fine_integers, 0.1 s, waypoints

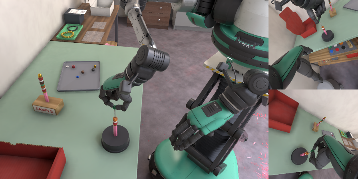R 541 -164 161, 0 4 -100, 32 -95 -4, 2, tips 18 35 106, 18 58 107, 6 44 64, -10 42 57, -22 41 52. L 437 52 146, 1 -1 -100, -86 51 -1, 96, tips 15 12 123, 21 -106 124, 4 -106 125, -13 -107 122, -28 -104 102. Camera 829 191 617, -55 -54 -64, -72 69 5
54095,-16440,16100,-30563,-5088,-57,168,1791,3453,10607,1838,5803,10729,626,4438,6421,-990,4206,5722,-2175,4102,5184,43749,5204,14645,-15602,27254,-152,9600,1508,1199,12309,2107,-10567,12423,400,-10622,12529,-1251,-10689,12155,-2811,-10440,10220

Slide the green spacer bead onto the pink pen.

54008,-16364,14428,-30906,-5155,39,0,1832,3705,10447,1898,5504,10599,623,4441,6413,-999,4227,5718,-2100,4014,5237,43813,5172,14741,-15773,27178,-39,9600,1508,1199,12309,2107,-10567,12423,400,-10622,12529,-1251,-10689,12155,-2811,-10440,10220
